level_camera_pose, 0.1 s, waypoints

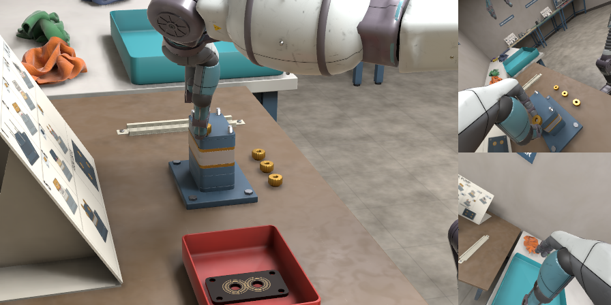R 57 140 1794, 0 100 0, -99 0 -13, 119, tips 21 -14 152, 30 130 154, 6 130 155. L -41 452 1145, -1 100 1, 2 1 -100, 8, tips 21 -37 153, 24 -76 155, 9 -56 79. Camera 585, 0 40 92, 100 -1 0
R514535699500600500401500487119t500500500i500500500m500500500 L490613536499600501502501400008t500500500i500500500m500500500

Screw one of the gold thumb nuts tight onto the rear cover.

L490613537500600500444500417000t501500500i500499500m500501501
